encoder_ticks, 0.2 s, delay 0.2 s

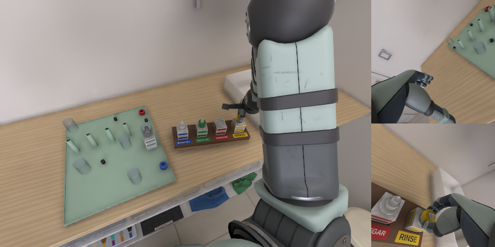R joints 146 8 -43 125 -10 12 14, 395 -481 104, -1 0 -100, 67 -74 -1, 21, tips 13 23 104, 20 57 105, 5 57 105, -8 35 48. L joints 158 -8 -42 124 -39 -5 -15, 457 326 204, 0 0 -100, -100 0 0, 81, tips 13 10 103, 18 -89 104, 3 -89 105, -11 -90 102. Torso joints 667. Base. Head -33 48. Camera 119 -43 598, 56 -36 -75, -54 -84 0
3710,2135,1558,3468,1937,2182,2207,21,13,23,104,20,57,105,5,57,105,-8,35,48,3844,1957,1572,3456,1605,1987,1882,81,13,10,103,18,-89,104,3,-89,105,-11,-90,102,667,0,0,2048,1674,2599

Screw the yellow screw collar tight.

3611,2018,1676,3359,2196,1855,2845,7,15,41,99,19,47,103,5,47,101,-9,36,47,3846,1956,1571,3457,1604,1987,1881,81,13,10,103,18,-89,104,3,-89,105,-11,-90,102,667,0,0,2048,1674,2599
